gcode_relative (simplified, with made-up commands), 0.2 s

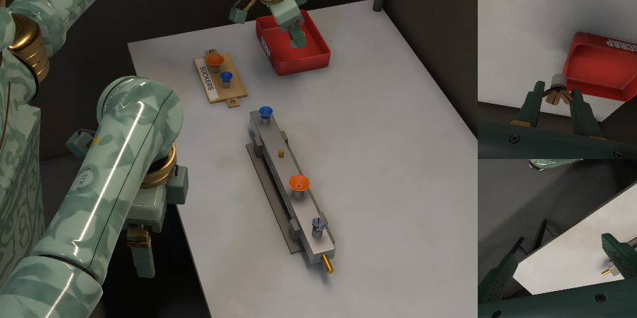R 403 -84 259, 0 0 -100, 0 100 0, 110. L 561 512 120, 38 17 -91, -38 92 1, 33. Base. Camera 561 -595 992, -7 66 -75, 99 11 1

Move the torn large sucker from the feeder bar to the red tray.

T2 G91 G1 X0.7 Y46.5 Z-1.1 A-0.2 B-0.3 C2.8 S0.0
